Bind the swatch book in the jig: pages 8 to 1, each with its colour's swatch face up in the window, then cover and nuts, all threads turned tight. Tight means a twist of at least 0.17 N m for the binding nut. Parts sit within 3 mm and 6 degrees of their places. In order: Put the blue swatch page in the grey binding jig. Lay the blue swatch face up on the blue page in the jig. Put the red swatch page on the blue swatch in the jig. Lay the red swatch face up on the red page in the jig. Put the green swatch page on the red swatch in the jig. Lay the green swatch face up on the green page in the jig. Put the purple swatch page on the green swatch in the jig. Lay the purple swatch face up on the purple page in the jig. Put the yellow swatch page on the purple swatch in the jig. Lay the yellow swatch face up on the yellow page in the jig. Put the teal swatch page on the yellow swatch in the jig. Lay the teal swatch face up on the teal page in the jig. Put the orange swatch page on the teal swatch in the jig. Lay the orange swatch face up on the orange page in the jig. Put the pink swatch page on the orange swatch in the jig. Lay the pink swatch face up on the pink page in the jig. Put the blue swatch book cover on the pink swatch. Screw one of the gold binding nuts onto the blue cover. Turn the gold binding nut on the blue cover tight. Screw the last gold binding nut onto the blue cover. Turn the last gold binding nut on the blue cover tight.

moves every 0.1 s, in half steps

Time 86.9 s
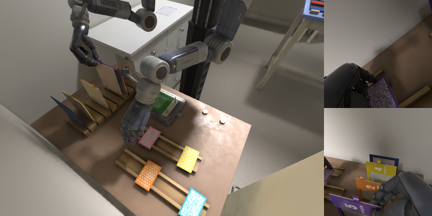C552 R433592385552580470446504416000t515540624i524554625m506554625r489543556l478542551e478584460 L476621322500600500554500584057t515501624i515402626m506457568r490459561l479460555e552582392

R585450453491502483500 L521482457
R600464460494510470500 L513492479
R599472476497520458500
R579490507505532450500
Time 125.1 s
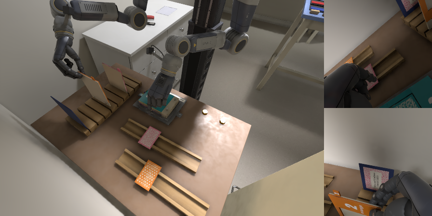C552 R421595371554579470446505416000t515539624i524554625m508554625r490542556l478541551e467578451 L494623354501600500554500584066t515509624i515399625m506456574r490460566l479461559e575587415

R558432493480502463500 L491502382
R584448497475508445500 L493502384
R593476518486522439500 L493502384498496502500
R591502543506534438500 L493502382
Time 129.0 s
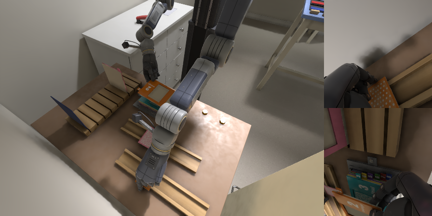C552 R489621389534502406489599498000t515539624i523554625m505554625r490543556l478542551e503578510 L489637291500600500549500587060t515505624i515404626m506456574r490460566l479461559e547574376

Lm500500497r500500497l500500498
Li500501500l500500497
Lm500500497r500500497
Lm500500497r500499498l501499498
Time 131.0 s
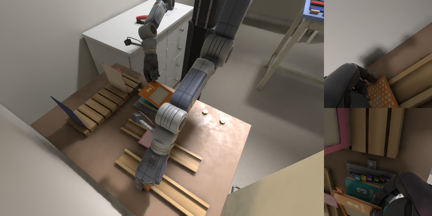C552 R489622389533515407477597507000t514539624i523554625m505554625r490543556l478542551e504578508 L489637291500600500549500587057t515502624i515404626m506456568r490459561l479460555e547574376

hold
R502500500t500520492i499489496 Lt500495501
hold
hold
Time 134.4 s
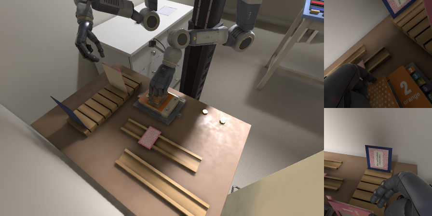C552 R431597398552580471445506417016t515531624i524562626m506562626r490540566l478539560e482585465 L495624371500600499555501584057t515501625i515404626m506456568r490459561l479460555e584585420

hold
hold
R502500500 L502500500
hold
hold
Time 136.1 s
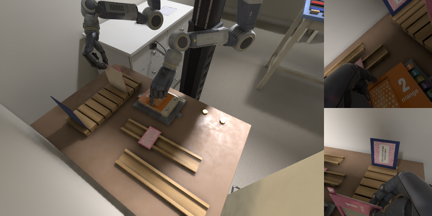C552 R436605396551581471445504416000t515539624i524553625m506554625r490540563l479540556e486586470 L496627371500600499555501584063t515506624i515400625m506456572r490460564l479460557e585585420

Rl500500498 Lm500500503r500500502l500500502
Rm499490495r500500497l500500498 Lt500501500r500500502l500500502
hold
Rr500501497l500501498
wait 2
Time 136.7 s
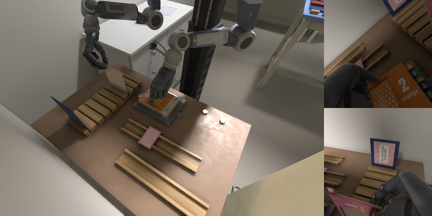C552 R436605396551581471445504416000t515539624i524553625m506553625r490541558l479541553e486586470 L496627371499600499555501584064t515507624i515400625m506456574r490460566l479461560e585585420

R500474502r500501498l500501498 L500478496t500502499i500498499
R502448500500500498500 L497462482
R516436497493500490500 L493476442500498500500
R534438496487500479500r499501499 L486500403500496500500
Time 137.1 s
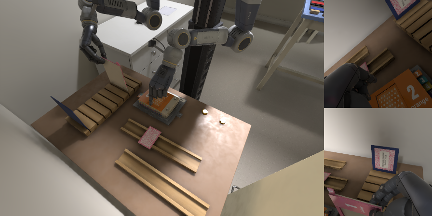C552 R437596395553579469445504416000t515539624i524553625m506553625r490541557l478541551e485586468 L495622365499600499554501584065t514509624i515402626m506456574r490460566l479461560e581586418

R562464494480504461500 L481510381502496500500
R584494495477510443500 L480510375
R576516501488524437500 L483510381500496500500
R557530509506534436500 L484512393
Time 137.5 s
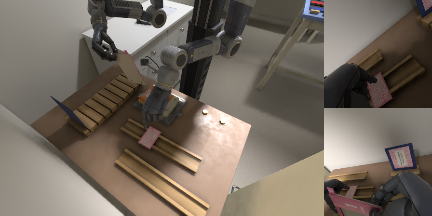C552 R452592394574550454441515421000t515539624i524553625m506553625r490542556l478542551e492587479 L490625338500600500552500586065t514509623i515402626m506456574r490460566l479461560e566587407

R545538511518540437500 L489518422
R539540510524542440500 L493524454498498500500
R537540510526540440500 L497518480
R537540512526540440500
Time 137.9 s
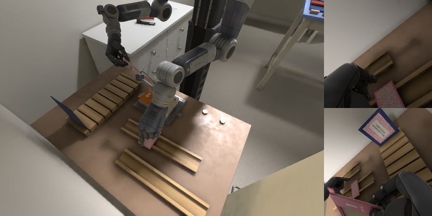C552 R461600395574524437437556446000t515539624i524553625m506553625r490542556l478542551e498584494 L488629326500600500551500586065t514509623i515402626m506456574r490460566l479461560e560585401

R539540512528542440500e513484553
R539538512528542440500
R539538512526542440500
R537540510527542442500
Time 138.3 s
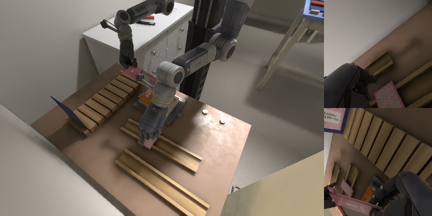C552 R469608397558508419459589479000t515539624i524553625m506553625r490542556l478542551e502581504 L488629326500600499551500586065t514509623i515402626m506456574r490460566l479461560e560585401

R537550510525538444500
R533556508521534451500
R524546507516524465500
R516530505511514477500
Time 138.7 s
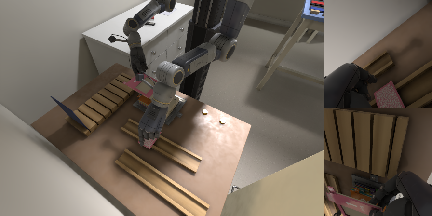C552 R475619397538505408490600501000t515539624i524553625m506553625r490542556l478542551e504579508 L488629326500600499551500586065t514509623i515402626m506456574r490460566l479461560e560585401

R508516504505508488500
hold
R502500502
hold
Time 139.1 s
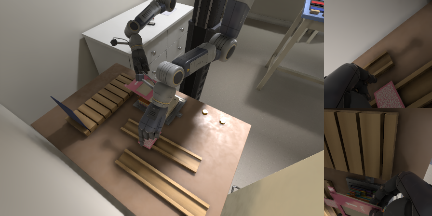C552 R476621398535505407496600504000t515539624i524553625m506553625r490542556l478542551e505579508 L488629326500600499551500586065t514509623i515402626m506456574r490460566l479461560e560585401

R504498500 L502500502
R514498493500498502500 L502514502
R525498484498498504500 L502530502
R533496478 L502536502502502500500
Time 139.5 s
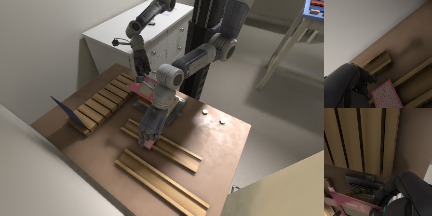C552 R478621396536505407494600503000t515539624i524553625m506553625r490542556l478542551e504579508 L488632326500600500550500586065t514509623i515402626m506456574r490460566l479461560e560585401

R537496476498498504500 L502532502t500492501i500500499
R537498478 L502518500i500501499
R533500482 Lt500493500i500500499
R529500484 Lt500497501i500496499
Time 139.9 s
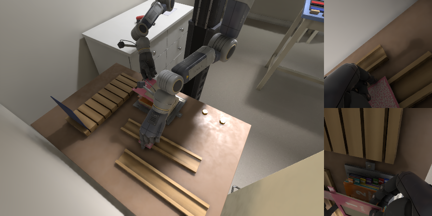C552 R486621391537505407492600503000t515539624i524553625m506553625r490542556l478542551e503579508 L488637326500600500551500586059t515504624i515405627m506456574r490460566l479461560e560585401

R525500486 Lt500495501i500498499m500500498r500500498l500500498
R514500493m499491496r500501500 L500500502i500499500m500500497r500500497
R504500498 Li500501500m500500497r500500497l501500497
Lm500500497r500500497
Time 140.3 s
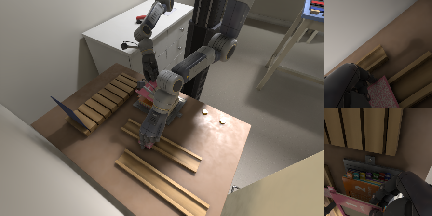C552 R489621389537505407492600503000t515539624i524553625m505553625r490543556l478542551e502579507 L488637326500600500551499586058t514502625i515403626m506456571r490460563l479461557e560585401

Lr500499498l500499498
Li500503501m500500498
R502500502500500502500 Lr500499499
R504502502
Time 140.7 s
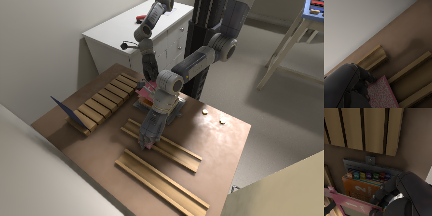C552 R489621389537506407492600503000t515539624i524553625m505553625r490543556l478542551e502579507 L488637326500600500551499586057t514502625i515402626m506456569r490459561l478460555e560585401

R502504502
R500508502
R500508502
R502508502500500502500
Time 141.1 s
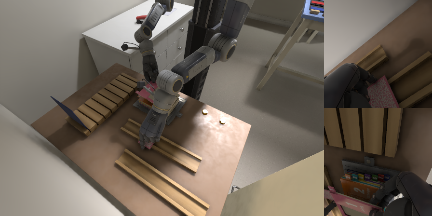C552 R489623389537506407492600503000t515539624i524553625m505553625r490543556l478542551e502579507 L488637326500600500551500586057t514502625i515403626m506456568r490459561l478460555e560585401

R506496500509500513500
R508482498516500525500
R504482498511500519500
hold
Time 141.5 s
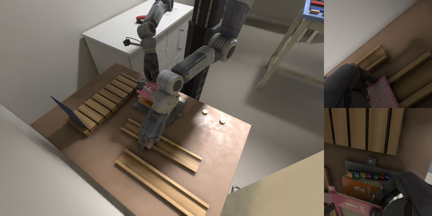C552 R490621388535517408479597510000t515539624i524553625m505553625r490543556l478542551e502580507 L488637326500600500551500586057t514502625i515403626m506456568r490459561l478460555e560585401

Rt502521491i497489495
hold
hold
R500500502496500492500
R498500504491500487500
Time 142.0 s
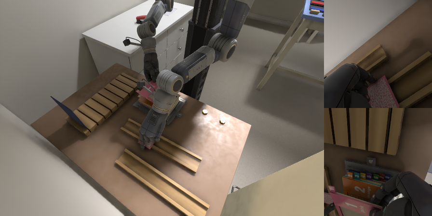C552 R490621388536516408482598509000t515539624i524554625m505553625r490543556l478542551e502580507 L488637326500600500551499586057t514502625i515403626m506456568r490459561l478460555e560585401

R496500506489500485500
R496500504489500485500
R498500502493500490500
hold
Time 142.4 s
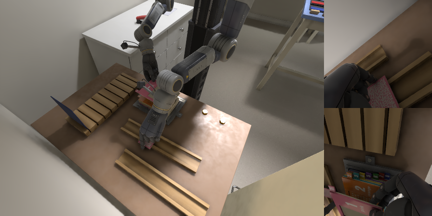C552 R489621389537506407492600503000t515539624i524553625m505553625r490543556l478542551e503579507 L488637326500600500551499586057t514502625i515403626m506456568r490459561l478460555e560585401

hold
R502498502
hold
R502500502502498504500
R500502500504498506500
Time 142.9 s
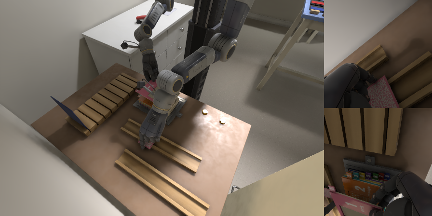C552 R489621389537507407490599504000t515539624i524553625m505553625r490543556l478542551e502579507 L488637326500600500551500586057t514502625i515403626m506456568r490459561l478460555e560585401

R500504500
R500506502500500502500
R502508502500500502500
R502508502502500504500
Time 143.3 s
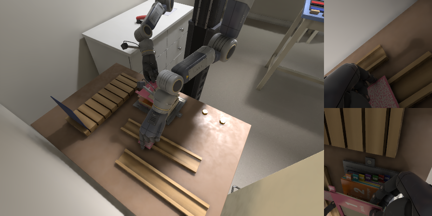C552 R489623389537509408488599505000t515539624i524553625m505553625r490543556l478542551e502579507 L488637326500600500551499586057t514502625i515403626m506456568r490459561l478460555e560585401

R504496500509500513500
R506482498515500523500
R504484498511500517500
hold
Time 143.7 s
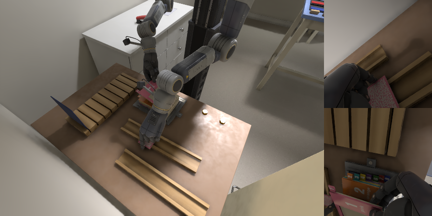C552 R490621388536521409477596513000t515539624i524553625m505553625r490543556l478542551e502580506 L488637326500600500551499586057t514502625i515403626m506456568r490459561l478460555e560585401

R502498500500500502500
hold
hold
R502498502506502502500t501516494i498491497m500493497 L502480502
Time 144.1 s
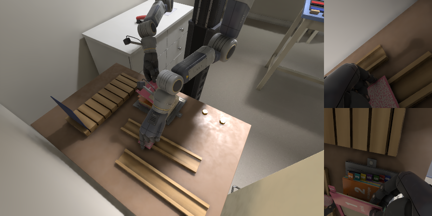C552 R490621388535521409476596513000t515539624i524553625m505553625r490543556l478542551e502580506 L488637326500600500551499586057t514502625i515403626m506456568r490459561l478460555e560585401

R502496502514502505500t500505498i499497499m500498499 L502460508
R500496502519504509500t500499500i500501500m500501500 L506450532
R500498504521504509500t500498500i500502500m500502500 L512450559500502500500
R498500508525504511500t500497500i500503500m500503500 L515456587
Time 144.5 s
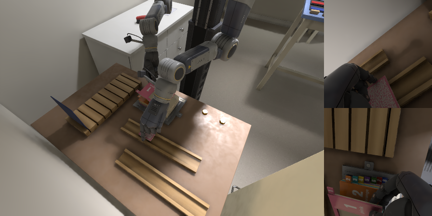C552 R490621389532535412471592526004t515537624i524555626m505555626r490543556l478542551e500582502 L489628333500600500552500586057t514502625i515403626m506456568r490459561l478460555e563586405

R495502516527506512500t500496500i500504500m500504500 L518462607500502500500
R490500527519504509500t500495500i500506500m500507500r500499502l500500503 L521464615500504500500
R482496535510500505500r500498506l500499503 L521468613
R474492534504492508500t500498500m501503499r500499504l501498506 L518480605502504500500
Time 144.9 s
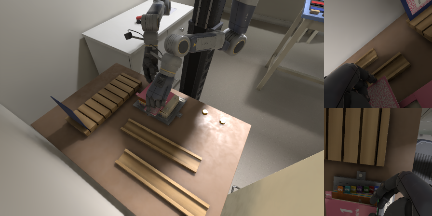C552 R487622394527549417466585540015t515532624i524561626m505562626r490542559l478541553e499582501 L494620356500600500553500585057t514502625i515403626m506456568r490459561l478460555e576586415

R465484524499482514500 L515494591
R452472505497464524500r500500502l500500503 L512514561
R441460487496448532500l500500502 L506526534
R432454474494440538500r500500502 L501520514
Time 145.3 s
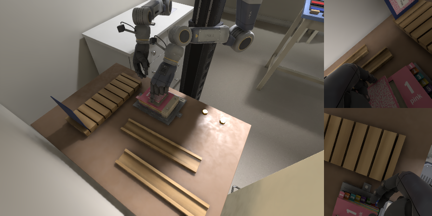C552 R477616396538554425443578527016t515531624i524562626m506562625r490541562l478540558e499583499 L496622371500600500554500584057t514502625i515403626m506456568r490459561l478460555e583585419

R426454468495436542500r500500502 L500508502500502498500
R414456463495434542500r500500502l501500501
R403458456496434540500r500500502
R395458446498434540500
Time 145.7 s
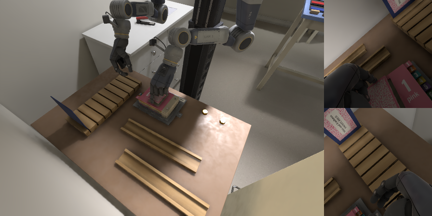C552 R458607388553565445418557489016t515531624i524562626m506562625r490541565l479540559e491587483 L496623371501600500555499583057t514502625i515403626m506456568r490459561l478460555e583585419

R388460439498434540500r500499501
R388462435498438538500r500499501
R390462432496442536500
R394462428494450532500
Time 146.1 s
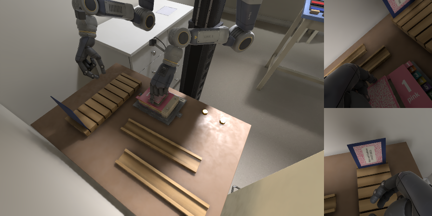C552 R434599374553580470421533449016t515531624i524562626m506562625r490540566l479540559e473583459 L496623371501600501555499584057t514502625i515403626m506456568r490459561l478460555e583585419

R399462424494460528500
R405462418491470525500
R409466415489474521500
R417482423491474521500
